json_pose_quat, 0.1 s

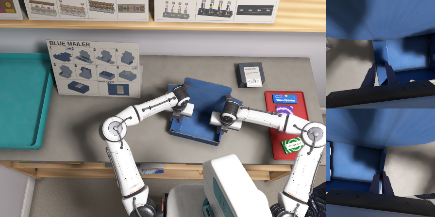R 438 -82 844, 0 -3 -100, -21 -98 3, 9. L 486 132 859, 0 2 -100, -21 -98 -2, 31. Base. Camera 8 183 2127, 39 1 -92, 4 -100 1
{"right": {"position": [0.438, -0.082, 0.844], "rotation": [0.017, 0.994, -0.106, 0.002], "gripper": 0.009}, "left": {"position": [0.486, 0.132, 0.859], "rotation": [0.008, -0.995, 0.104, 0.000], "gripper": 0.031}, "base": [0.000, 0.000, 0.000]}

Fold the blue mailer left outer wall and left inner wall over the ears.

{"right": {"position": [0.437, -0.085, 0.828], "rotation": [0.036, 0.994, -0.106, -0.003], "gripper": 0.006}, "left": {"position": [0.486, 0.133, 0.843], "rotation": [0.000, -0.995, 0.104, 0.001], "gripper": 0.021}}
